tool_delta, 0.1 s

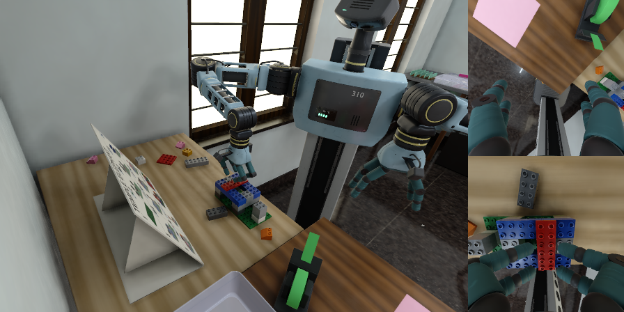R 47 536 715, -1 100 0, -62 -1 79, 29, tips 19 -22 109, 19 22 109, -19 22 109, -19 -22 109. L 378 372 474, 0 100 0, -97 0 25, 112, tips 19 66 131, 19 -66 131, -19 -66 131, -19 66 131. Base. Camera 624, 4 53 85, 100 -8 0

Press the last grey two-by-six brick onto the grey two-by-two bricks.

R500500500500500500506t500495507i500505507m500505507r500494507 L500500500 B500500500
